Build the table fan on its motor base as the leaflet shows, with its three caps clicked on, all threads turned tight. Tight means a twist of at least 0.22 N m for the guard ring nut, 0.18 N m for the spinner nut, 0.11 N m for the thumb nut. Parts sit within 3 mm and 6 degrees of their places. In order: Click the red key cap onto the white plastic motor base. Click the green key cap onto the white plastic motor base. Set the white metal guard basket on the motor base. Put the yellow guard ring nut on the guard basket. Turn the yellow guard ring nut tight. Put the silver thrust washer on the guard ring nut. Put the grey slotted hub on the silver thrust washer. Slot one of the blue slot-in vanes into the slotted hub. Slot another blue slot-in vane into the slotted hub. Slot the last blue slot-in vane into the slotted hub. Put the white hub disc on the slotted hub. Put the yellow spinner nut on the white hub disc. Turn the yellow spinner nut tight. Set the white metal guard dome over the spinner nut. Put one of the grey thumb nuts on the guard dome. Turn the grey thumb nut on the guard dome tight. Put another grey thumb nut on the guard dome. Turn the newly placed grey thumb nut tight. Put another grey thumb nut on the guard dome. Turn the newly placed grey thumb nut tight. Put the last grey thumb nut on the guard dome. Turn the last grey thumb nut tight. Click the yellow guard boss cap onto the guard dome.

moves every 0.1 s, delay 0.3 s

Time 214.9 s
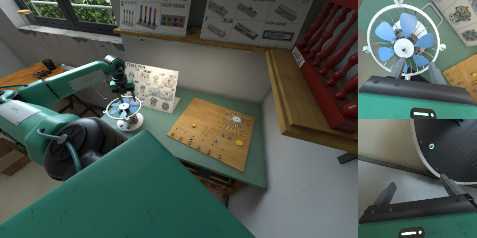C548 R532761153499600501492499600110e510621125 L437623393500600500597500524053e375567324 E546549

L560512494500493500500
L560516494500493499500
L558520494500493499495
L556522495500493499500
L556524495500493499500
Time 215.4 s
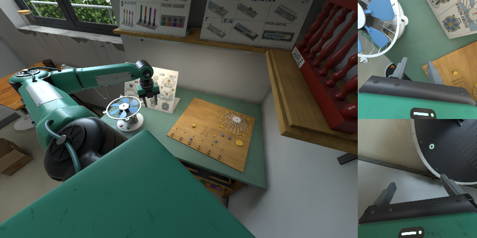C548 R531762153499600501492499600110e510621125 L470629389499600500593501538049e389560346 E546549

L556525494501493500500
L555525494501493500496
L555525495500493499500
L555524495500493499497
L554523494501493499500e558503522
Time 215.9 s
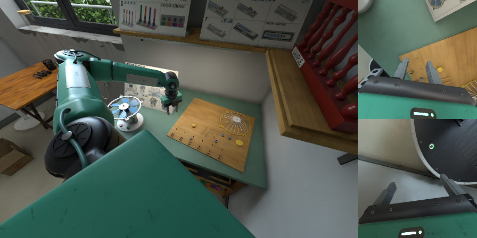C548 R531762153499600501492499600110e509621125 L499643386499600500587501549040e415555366 E546549

L549523494501494499500e554504517
L538521496500495499500
L523519497500497500500
L511516498
L503511499
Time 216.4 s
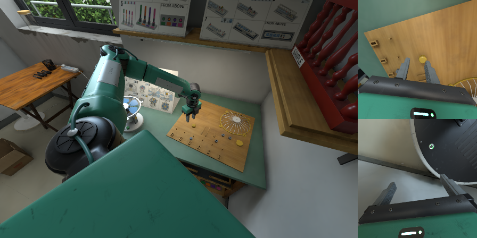C548 R531761153498600501492499600110e509621125 L526656384500600500580500559037e443557377 E546549

L500504499
L500500500
hold
hold
hold
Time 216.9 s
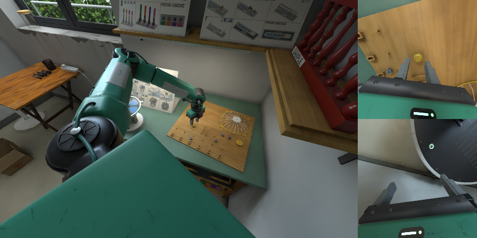C548 R531761153499600501492499600110e509621125 L529661383500600500580500560037e448560378 E546549

hold
L498498498
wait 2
L499499499
hold
L500500499
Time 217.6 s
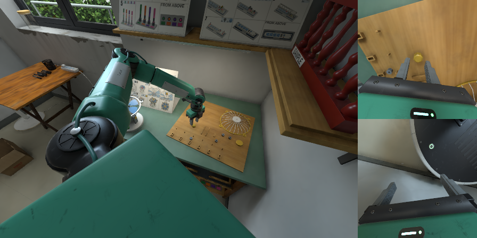C548 R531761153499600501492499600110e509621125 L528661383500600500580500560037e448559377 E546549

L500505499500499500500
L501510500
L501512500
L501512500
L500511499
L499509499
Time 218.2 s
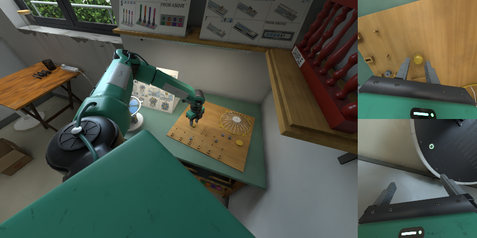C548 R531761153499600501492499600110e509621125 L529665384500600500579500561037e449561378 E546549

L500505499
hold
hold
L499498499500500500463
hold
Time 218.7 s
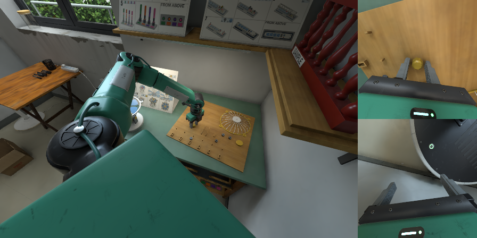C548 R531761153499600501492499600110e509621125 L529669384500600500579500561037e451564378 E546549

hold
hold
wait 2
L500491498
L498482499
L491472500500497499500e482486498
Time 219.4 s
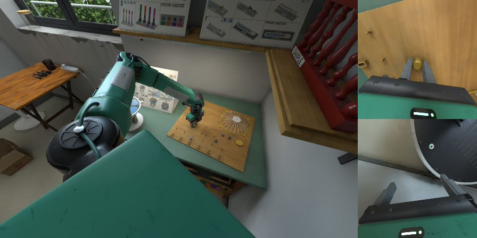C548 R531761153499600501492499600110e509621125 L529669384500600500579500561025e451563378 E546549

L481466501500492500500e473483496
L465466502500486500500e457485491
L452470503500481500500e446491486
L446472504500478500500e441494479
L445473504500477501500e443497474
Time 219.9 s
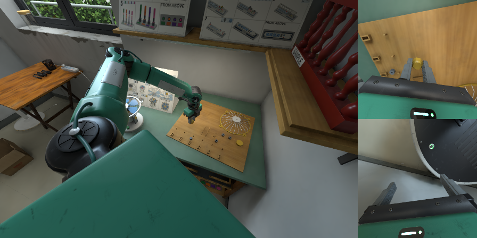C548 R531761153498600501492499600110e509621125 L520655384500600500572500569025e438557375 E546549

L446473504500478501500e444500471
L446472503500478501500e445503467
L446472503500478500500
L445473504500478500500
L445473504499478501500
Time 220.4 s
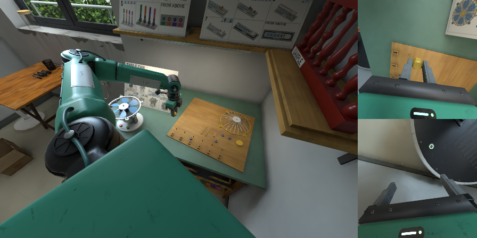C548 R531761153499600501492499600110e509621125 L491641387500600501538499593025e407556361 E546549

L445474504499478501500e464514460
L445477505500477501500
L443481505500477501500
L441486505500476501500
L441489505500475501500e479511463
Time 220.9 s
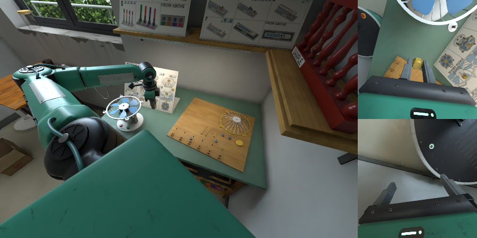C548 R531761153499600501492499600110e510621125 L461627390500600500496500600025e384562339 E546549

L441492505500476501500e483511466
L444495505500477500500e487510470
L454500504500481500500e490506476
L467505503500485501500e494505484
L482510501500492501500e497502492
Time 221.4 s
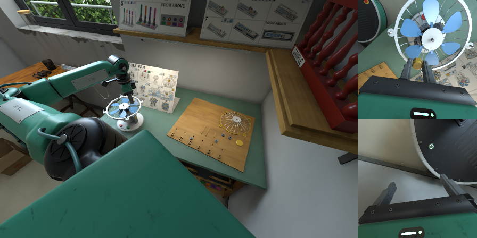C548 R532761153499600501492499600110e510621125 L429622393500600500453500588025e373568319 E546549

L494512501e499501497
L499508500e499500498
L501502500
hold
hold
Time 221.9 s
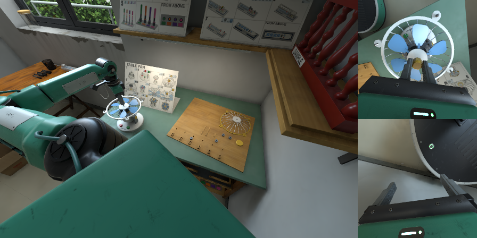C548 R531761153499600501492499600110e510621125 L420627394500600500441500581025e371569314 E546549

hold
hold
L503499500
hold
hold
L501500500
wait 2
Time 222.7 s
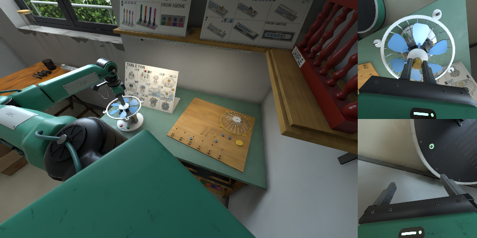C548 R532761153499600501492499600110e510621125 L420627394500600500441500581025e371569315 E546549

L500500500
L500503499
L500504499
L501504500
L501504500
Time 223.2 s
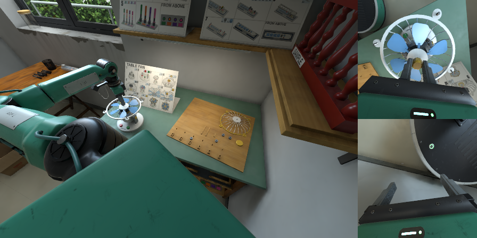C548 R531761153499600501492499600110e510621125 L420628394500600500441500581025e371569315 E546549

L501505499
L501505499
L501504500
L501499500
hold
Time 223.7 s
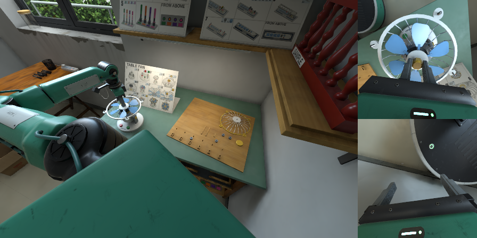C548 R532761153499600501492499600110e510621125 L420630394500600500441500581025e371569315 E546549

hold
hold
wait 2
L501499500501524500500
L501499500501549500500e500495501
L501499501500558500500e500498501
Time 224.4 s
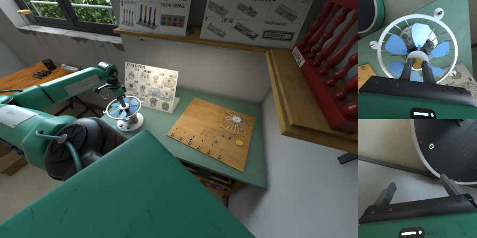C548 R531761153499600501492499600110e510621125 L420630394500600500441500581025e371569315 E546549

L501499501501559500500
L501499501501560500500e500496501
L501499501501559500500e500499500
L501499500501559500500
L502499500501560500500e500495501
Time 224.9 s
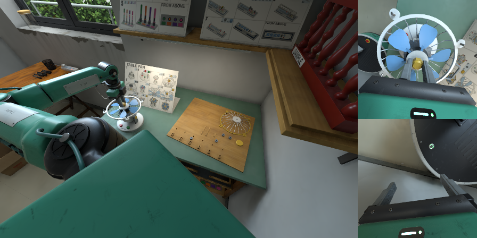C548 R531761153499600501492499600110e510621125 L420630395500600500538500592025e371566316 E546549

L502499500500559500500e500498501
L502499500500559500500
L502499500500559499500e500497501
L502499500500560499500e500500500
L502499500500560499500
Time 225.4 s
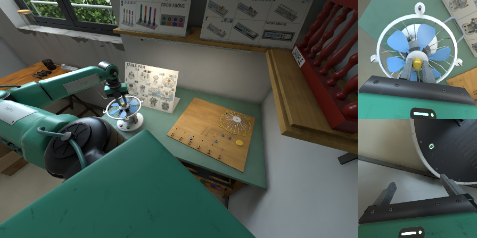C548 R532761153499600501492499600110e510621125 L420630395500600500600500507025e371564316 E546549

L501499499500559499500e500498500
L501499499500559499500
L501499499500559499500e500498500
L501499499500559500500e500499500
L501499499500559500500
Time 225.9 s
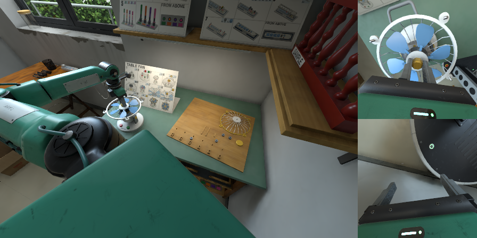C548 R531761153499600501492499600110e510621125 L420631394500600500551500414025e371563316 E546549

L501499499500560500500e501498502
L501499499500560500500
L500499499500559500500e500498500
L500499500500559500500e500499500
L500499500500560500500
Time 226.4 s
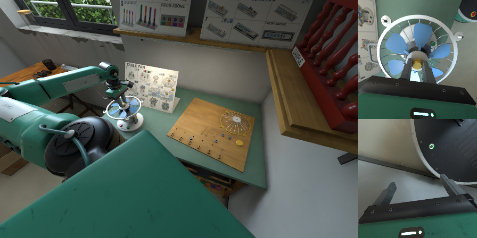C548 R532761153499600501492499600110e510621125 L420631394500600500445500417025e371561316 E546549

L500499500500559500500e501498502
L500499500500559500500
L500499500500555500500e500499500
L500499500500535500500
hold
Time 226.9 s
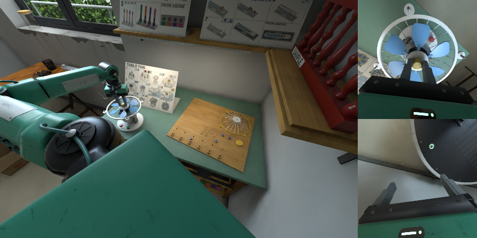C548 R532761153499600501492499600110e510621125 L420631394500600500401500512025e371560316 E546549

L501498500500502500500
hold
hold
L501499500500500500510
L501499500500500500508
hold
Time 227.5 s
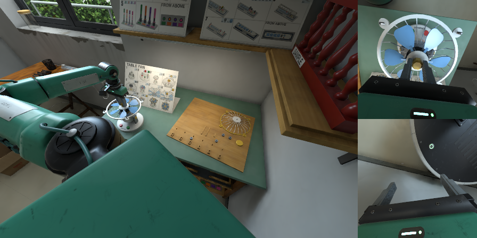C548 R532761153499600501492499600110e510621125 L420631394500600500409500542025e371560316 E546549

hold
L501499500500496501500
L501499499500477501500e500502500
L502499499500456500500
L501499499500447500500e500502500
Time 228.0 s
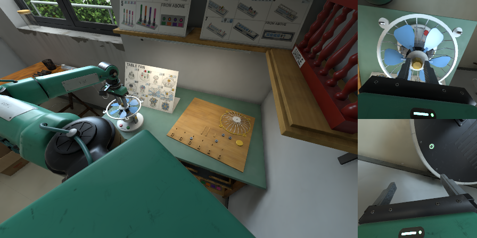C548 R532761153499600501492499600110e510621125 L420631394499600500408500540033e371560317 E546549

L501499500500444500500e501504501
L502499500500444500500
L502499500500444500500e500501500
L501500500500445501500e500505500
L501499500500445501500
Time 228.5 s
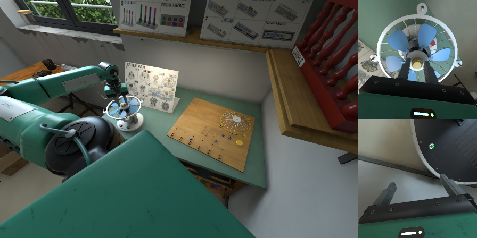C548 R531762153499600501492499600110e510621125 L420631394500600499414500449033e371561317 E546549

L501499500500444500500e501503501
L501499500500444500500
L501499500501445500500e500504499
L501499500500445501500
L501499500500444500500e500505499
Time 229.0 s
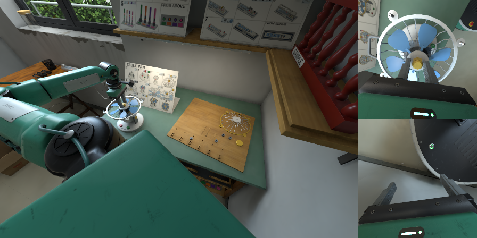C548 R531762153499600501492499600110e510622125 L420631394500600499501499400033e371562317 E546549

L501499500500444500500
L501499500500444500500e500504499
L501499500500445501500
L500499500500445501500e500504499
L500499499500445501500
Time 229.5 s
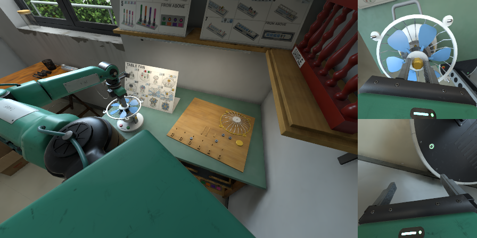C548 R531761153499600501492499600110e510621125 L420631395501600499587499450033e371564316 E546549

L500499499500444500500e500504499
L501499500500444500500
L501499500500444501500e500505499
L501499499500445501500
L501500499500445500500e499504497
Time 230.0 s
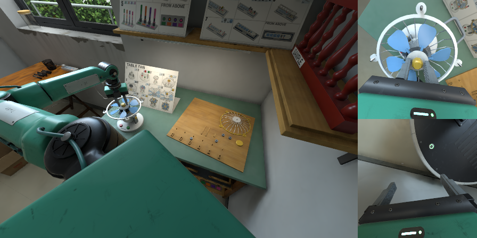C548 R532761153499600501492499600110e510621125 L420631395501600500587499550033e371565316 E546549

L500500499500444500500
L500499499500444501500e500504499
L501499499500448501500
L501499499500463500500e500504499
L501499499500481500467
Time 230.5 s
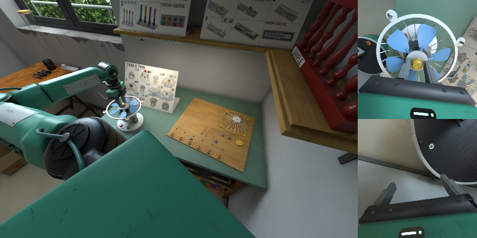C548 R532761153499600501492499600110e510621125 L420631394500600500501500600033e371567315 E546549

L501499499500493500500
L501499500
hold
L501499500500504500500
L501499500500523500500
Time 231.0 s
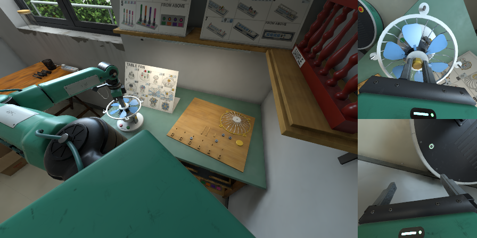C548 R532761153499600501492499600110e510621125 L420631394500600500465500594025e371568315 E546549

L501499500500544500500e500497501
L501499500500554500500e500500500
L501499500500556500500
L501499500500556500500e500496501
L502499500500555500500
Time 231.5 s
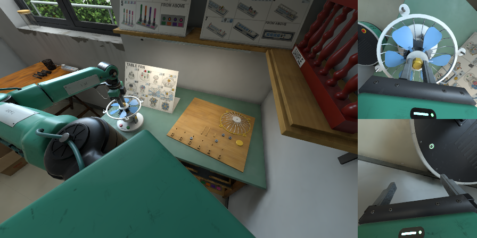C548 R532761153499600501492499600110e510621125 L420631394500600500519500598025e371567315 E546549

L502499500500555500500e500498501
L502499500500556499500
L502499500500556499500e500497501
L502499500500556500500e500497501
L502499500500556499500e500500500
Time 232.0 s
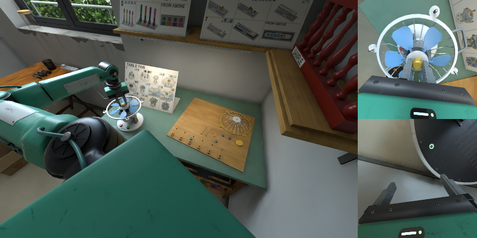C548 R532761153499600501492499600110e510621125 L420631395500600500594500533025e371565316 E546549

L502499500500555499500
L501499499500555499500e500498500
L501499499500556499500
L501499499500556499500e500499500
L501499499500556500500
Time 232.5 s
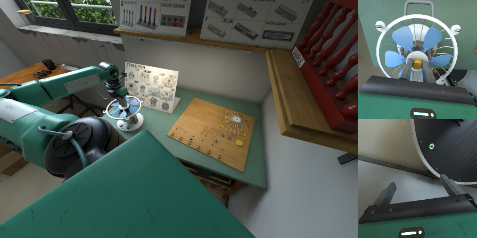C548 R531762153499600501492499600110e510621125 L420631395500600500576500436025e371563317 E546549

L501499499500556500500e500499500
L501499499499556500500
L501499499499556500500e500498501
L501499499500556500500
L500499499500556500500e500498500
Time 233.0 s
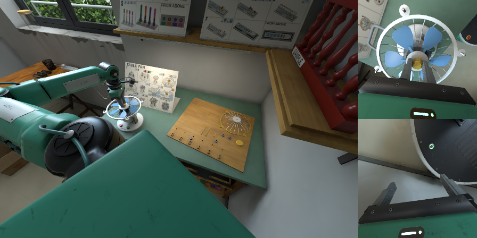C548 R532761153499600501492499600110e510621125 L420631394500600500482500402025e371562317 E546549

L500499500499555500500e500500500
L500499500500555500500
L500499500500556500500e500498500
L500499500500556500500
L500499500500552500500e500498500
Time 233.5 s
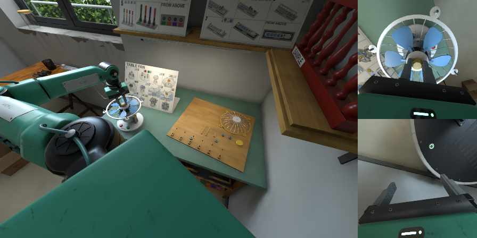C548 R531761153499600501492499600110e510621125 L420631394500600500406500466025e371561317 E546549

L501499500500533500500
L501499500500512500500
hold
hold
L501498500500500500510
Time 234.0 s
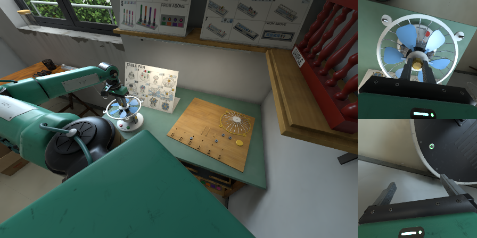C548 R531761153499600501492499600110e510621125 L420631394500600500407500536025e371560317 E546549

L501498500500500500508
L501499500
hold
L501499499500496500500
L501499499500477500500e501503501
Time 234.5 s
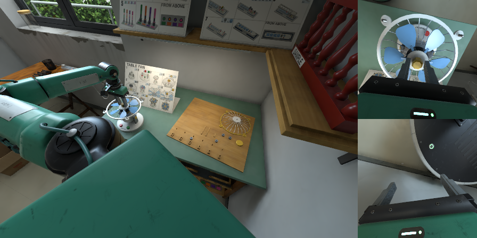C548 R531761153499600501492499600110e510621125 L420631394500600500407500536033e371560317 E546549

L501499499500456500500
L501500500500446500500e500502500
L502500500500445501500e501504502
L502499500500444501500
L502499500500444500500e500502500
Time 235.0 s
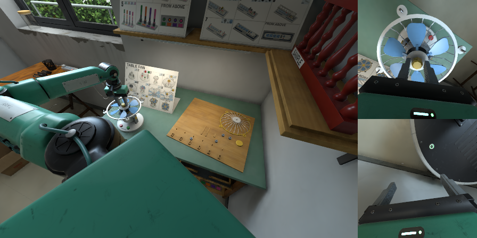C548 R531762153499600501492499600110e510621125 L420631394500600500402500482033e371560316 E546549

L501499500500444500500
L501499500500444500500e499504498
L501499500500444500500
L501499500500445500500e500505499
L501499500500445501500
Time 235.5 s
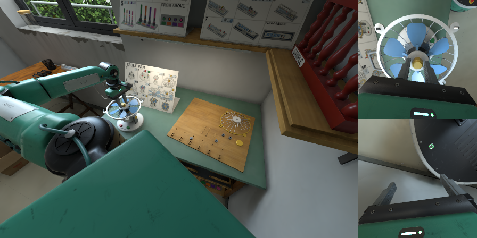C548 R532761153499600501492499600110e510621125 L420631394500600499466499406033e371561317 E546549

L501499500500444501500e499503498
L501499500501445500500
L501499500501445500500e499504497
L501499500500444500500
L501499500500444500500e500504499
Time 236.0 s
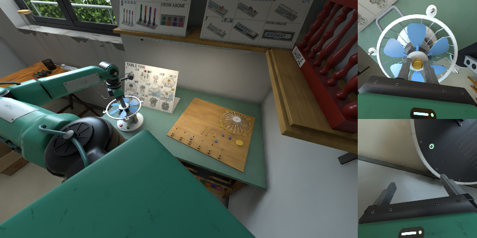C548 R532761153499600501492499600110e509621125 L420631395500600500564500423033e371562317 E546549

L500499500500445501500
L500499500500445501500e500505499
L500500499500444500500
L501500499500444500500e500504499
L501499499500444500500
